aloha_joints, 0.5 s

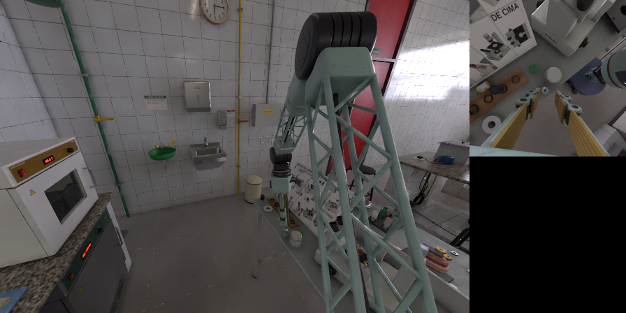R joints 22 31 113 -10 47 -60, 591 -272 117, -22 -5 -97, -70 71 12, 42. Torso joints 65. Base. Camera 68 180 713, 88 -30 -37, -32 -95 0
[0.382, 0.547, 1.978, -0.174, 0.813, -1.039, 0.24, 0.065, 0.000, 0.000, 0.000]

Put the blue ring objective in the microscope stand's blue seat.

[0.469, 0.486, 2.124, -0.006, 0.535, -1.247, 0.24, 0.065, 0.000, 0.000, 0.000]
